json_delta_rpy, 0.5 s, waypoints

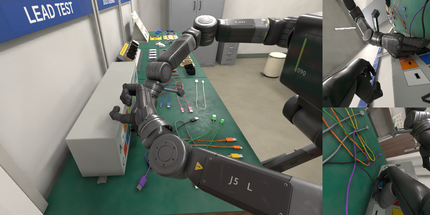R 643 23 28, 47 0 -88, 1 100 0, 0, tips 18 41 108, 19 53 108, 6 46 61, -11 44 54, -22 42 50. L 677 93 200, 90 -42 -6, 39 87 -32, 9, tips 18 -30 107, 18 -64 108, 6 -44 74, -10 -41 66, -21 -39 59. Base. Camera 569 463 431, -2 -83 -56, -100 4 -2

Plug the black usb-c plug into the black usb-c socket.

{"right": {"position": {"x": 2.6, "y": 0.1, "z": 0.1}, "rotation": {"roll": 0.0, "pitch": -0.1, "yaw": 0.0}, "grip": 0.01, "thumb": {"thumb_x": 4.5, "thumb_y": 25.9, "thumb_z": -21.7}, "index": {"index_x": 5.3, "index_y": -24.7, "index_z": -20.7}, "middle": {"middle_x": 0.0, "middle_y": 0.0, "middle_z": 1.0}, "ring": {"ring_x": 0.1, "ring_y": -0.1, "ring_z": 1.2}, "little": {"little_x": 0.3, "little_y": -0.2, "little_z": 0.7}}, "left": {"position": {"x": -0.1, "y": -0.1, "z": 0.1}, "thumb": {"thumb_x": 0.0, "thumb_y": -0.6, "thumb_z": -0.4}, "index": {"index_x": -0.1, "index_y": 0.9, "index_z": -0.6}, "middle": {"middle_x": -0.3, "middle_y": -0.3, "middle_z": 0.3}, "ring": {"ring_x": 0.0, "ring_y": -0.1, "ring_z": -0.5}, "little": {"little_x": 0.2, "little_y": 0.1, "little_z": -0.1}}, "base": {"forward": -0.1, "left": 0.0, "turn_left": 0.0}}
